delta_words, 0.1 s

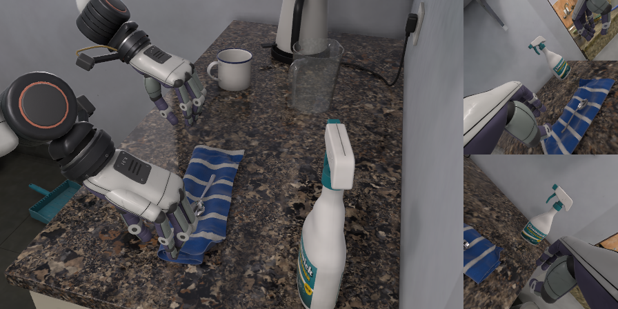R -88 430 420, 5 100 0, 99 -5 -9, 27, tips 15 27 122, 21 69 123, 4 68 123, -13 69 119, -28 72 108. L -87 432 711, 26 96 -8, -86 27 44, 22, tips 15 -29 122, 21 -66 123, 4 -66 123, -13 -67 120, -28 -69 108. Camera 574, 0 59 81, 100 -1 0

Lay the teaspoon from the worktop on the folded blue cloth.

R left 2 near 1 tipaway 0 open 1t500500500i500500500m500500500l500500500 L left 1 near 1 open 1t500500500i500501500m500501499r500501500l500501500
